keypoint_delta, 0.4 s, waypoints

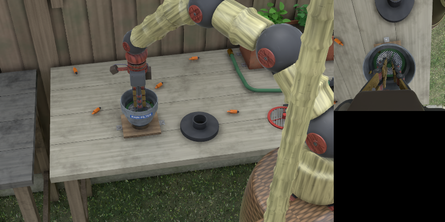R -107 1208 1323, 1 100 0, 6 0 -100, 14. Camera 1316, 0 68 73, 100 1 0

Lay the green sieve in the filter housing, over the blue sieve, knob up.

R500506500501500486499500514
